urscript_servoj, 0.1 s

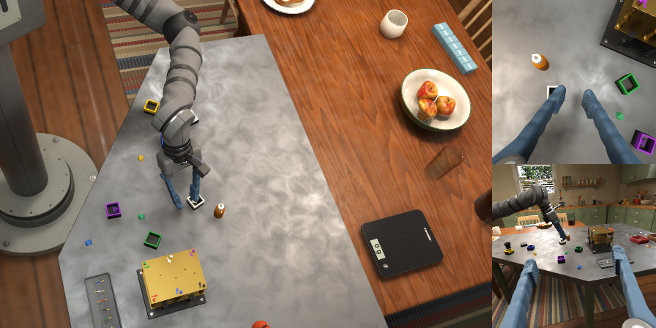R joints -11 29 25 124 124 -75 142, 455 -263 1031, 60 80 -7, 80 -59 11, 124. L joints 64 30 -60 89 84 -103 -111, 672 144 925, 39 -9 -91, -22 -98 0, 29. Camera 1018 -312 2192, -22 44 -87, 69 70 18
servoj([-0.1880, 0.4991, 0.4445, 2.1672, 2.1701, -1.3149, 2.4864]) # right
rq_move(0) # right
servoj([1.1126, 0.5180, -1.0553, 1.5554, 1.4662, -1.7915, -1.9396]) # left
rq_move(195) # left

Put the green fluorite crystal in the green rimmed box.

servoj([1.1418, 0.4233, -1.1257, 1.5964, 1.4708, -1.8954, -1.6667]) # left
